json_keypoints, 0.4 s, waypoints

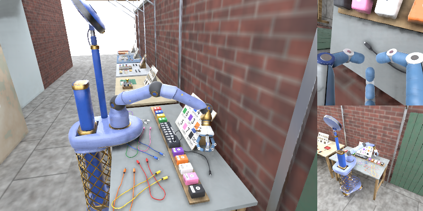R 547 -416 947, -18 -53 -83, 24 79 -56, 25, tips 0 -20 132, 18 10 133, -18 10 133. Base. Camera 112 -1262 1618, 17 91 -38, 98 -19 -2
{"arm": {"points": [568.1, -352.5, 1046.2, 541.3, -434.1, 959.3, 552.2, -398.3, 934.1], "thumb": [0.0, -20.1, 132.4], "index": [17.8, 10.4, 132.8], "middle": [-18.2, 10.4, 133.0]}, "base": [0.0, 0.0, 0.000]}

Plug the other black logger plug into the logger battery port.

{"arm": {"points": [581.3, -384.4, 973.2, 557.4, -466.8, 886.4, 567.9, -431.5, 861.4], "thumb": [0.0, -20.2, 132.5], "index": [17.7, 10.4, 132.9], "middle": [-18.1, 10.4, 133.0]}, "base": [0.1, 0.0, 0.000]}
